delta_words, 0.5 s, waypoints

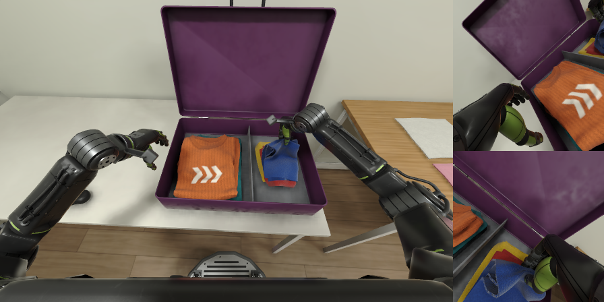R 224 513 465, 1 100 -1, 4 1 100, 6, tips 2 25 122, 20 43 123, 3 48 126, -12 48 122, -27 87 110. L -221 448 335, 4 99 13, -20 13 -97, 75, tips 15 -2 125, 21 -92 125, 4 -92 126, -13 -92 121, -28 -92 108. Base. Head 0 52. Camera 675, 0 79 62, 100 0 0

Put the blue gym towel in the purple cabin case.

R right 1 down 39 away 40 tipnear 3 close 6t516539485i498484491m502488494r501495497l500501500 L right 0 tipaway 0 open 1t500500500i500501500r500500500l499499500 B500500500 E499500
